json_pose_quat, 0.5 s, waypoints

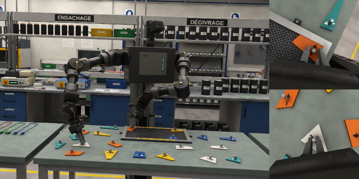R 480 -545 24, 16 37 -91, 91 -41 0, 13. L 198 -166 33, -4 -41 -91, -100 8 1, 28. Base. Camera 2172 -731 581, -95 28 -14, 28 96 4
{"right": {"position": [0.480, -0.545, 0.024], "rotation": [0.116, -0.821, -0.532, -0.174], "gripper": 0.013}, "left": {"position": [0.198, -0.166, 0.033], "rotation": [0.156, 0.664, -0.718, 0.141], "gripper": 0.028}, "base": [0.000, 0.000, 0.000]}

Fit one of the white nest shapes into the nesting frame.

{"right": {"position": [0.475, -0.515, 0.075], "rotation": [0.112, -0.826, -0.524, -0.175], "gripper": 0.000}, "left": {"position": [0.213, -0.139, 0.070], "rotation": [0.149, 0.670, -0.715, 0.134]}, "base": [0.000, 0.000, 0.001]}
